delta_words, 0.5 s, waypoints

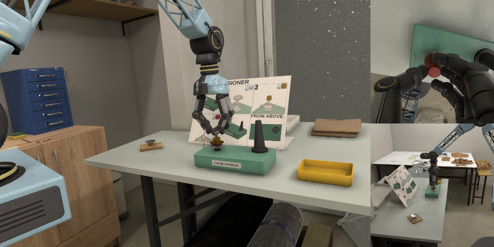R 78 191 872, 0 100 0, 91 0 -41, 21, tips 0 -19 175, 30 8 174, 0 25 179, -30 9 174. Camera 321, -2 19 98, 99 10 0

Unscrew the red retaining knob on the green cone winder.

R right 3 near 3 ccw 54 close 15t500516494i500500500m500480494r500500500
